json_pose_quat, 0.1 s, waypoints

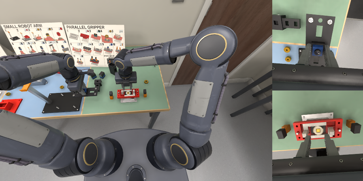R 406 23 119, 0 0 -100, 0 -100 0, 32. L 394 271 132, 0 0 -100, -100 -1 0, 29. Base. Head -4 58. Camera 41 -4 671, 53 -4 -85, -7 -100 0
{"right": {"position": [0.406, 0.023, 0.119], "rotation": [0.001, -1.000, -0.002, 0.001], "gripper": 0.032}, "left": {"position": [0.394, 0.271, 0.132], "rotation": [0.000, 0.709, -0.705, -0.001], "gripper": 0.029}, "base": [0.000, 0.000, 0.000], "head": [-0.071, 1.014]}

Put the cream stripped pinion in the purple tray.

{"right": {"position": [0.406, 0.022, 0.100], "rotation": [0.001, -1.000, -0.006, 0.001]}, "left": {"rotation": [0.000, 0.710, -0.704, -0.001], "gripper": 0.000}, "head": [-0.078, 1.008]}
